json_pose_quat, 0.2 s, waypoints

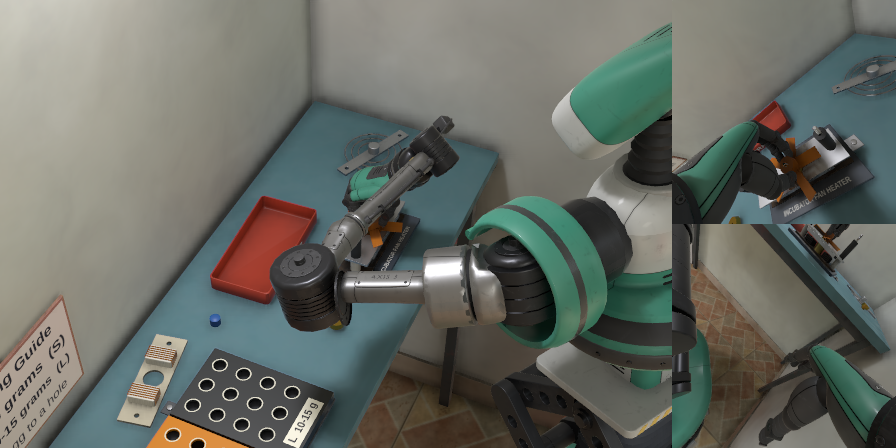R 262 -200 693, 0 0 -100, 71 71 0, 96, tips 15 -12 123, 21 106 124, 4 106 125, -12 107 122, -28 104 102. L 471 144 873, 0 0 -100, -86 -51 0, 18, tips 15 -29 124, 24 -62 125, 6 -63 125, -10 -40 60, -21 -39 55. Base. Camera -554 938 2123, 59 -41 -70, -57 -82 0
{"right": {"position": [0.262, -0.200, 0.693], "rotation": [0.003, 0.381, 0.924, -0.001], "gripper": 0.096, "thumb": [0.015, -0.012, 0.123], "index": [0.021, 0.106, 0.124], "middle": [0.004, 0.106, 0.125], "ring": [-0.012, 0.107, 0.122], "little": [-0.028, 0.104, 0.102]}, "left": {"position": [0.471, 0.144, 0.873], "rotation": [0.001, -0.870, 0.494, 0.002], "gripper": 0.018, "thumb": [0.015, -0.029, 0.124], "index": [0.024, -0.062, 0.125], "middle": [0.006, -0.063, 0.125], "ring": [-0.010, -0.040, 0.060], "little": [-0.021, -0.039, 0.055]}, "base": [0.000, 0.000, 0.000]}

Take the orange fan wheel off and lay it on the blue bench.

{"right": {"position": [0.261, -0.201, 0.693], "rotation": [0.004, 0.386, 0.922, -0.001], "ring": [-0.013, 0.107, 0.122]}, "left": {"position": [0.471, 0.144, 0.913], "rotation": [0.001, -0.866, 0.500, 0.002], "gripper": 0.003, "thumb": [0.016, -0.044, 0.120], "index": [0.023, -0.055, 0.123], "middle": [0.006, -0.057, 0.123], "ring": [-0.010, -0.040, 0.058], "little": [-0.021, -0.040, 0.051]}}
